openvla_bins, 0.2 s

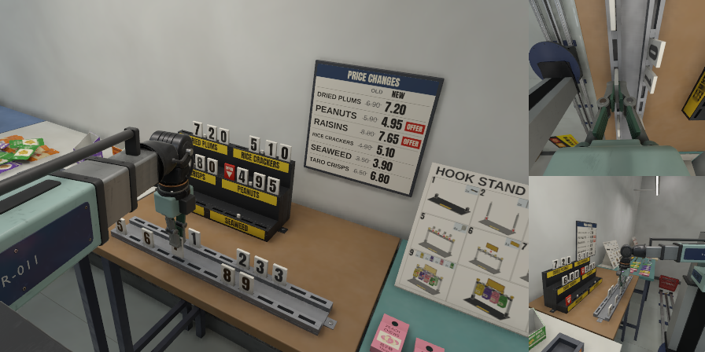R -202 147 853, -5 88 46, 49 -38 78, 5. Base. Camera 612, 5 -88 -46

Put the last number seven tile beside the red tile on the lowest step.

124 106 134 128 128 128 0 128 128 128
